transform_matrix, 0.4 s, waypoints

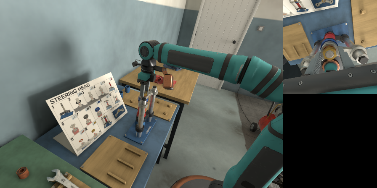R 593 105 250, 0 0 -100, 39 -92 0, 46. Camera 124 575 642, 61 -59 -52, -64 -76 11
matrix: 0.921 0.389 -0.001 0.593 0.389 -0.921 0.002 0.105 0.000 -0.002 -1.000 0.250; gripper: 0.046

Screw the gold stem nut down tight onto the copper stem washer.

matrix: 0.295 0.955 0.004 0.593 0.955 -0.295 0.004 0.105 0.005 0.003 -1.000 0.250
